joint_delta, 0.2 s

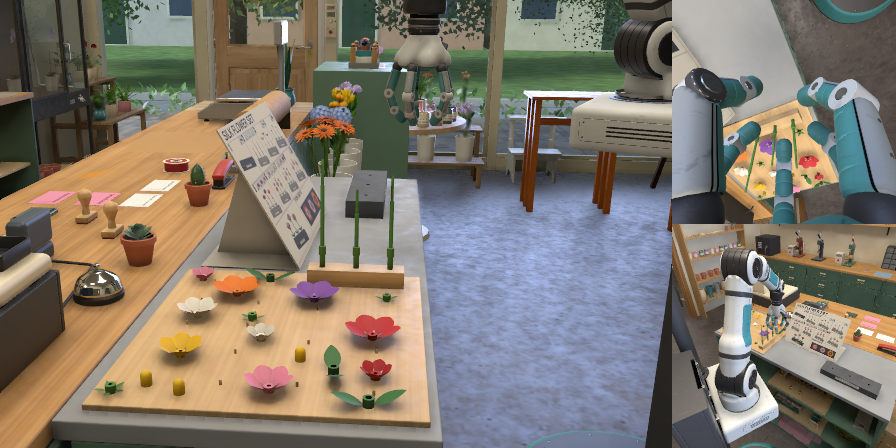R joints -45 18 107 0 56 -82, 412 359 285, 0 0 -100, -60 80 0, 58, tips 0 -44 147, 32 -10 147, 19 27 147, -19 27 147, -32 -10 147. Torso joints 822. Base. Camera -131 1647 484, 47 -84 -29, -87 -49 1

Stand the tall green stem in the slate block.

R500500500500501500479t500511499i488504499m493490499r507490499l512504499
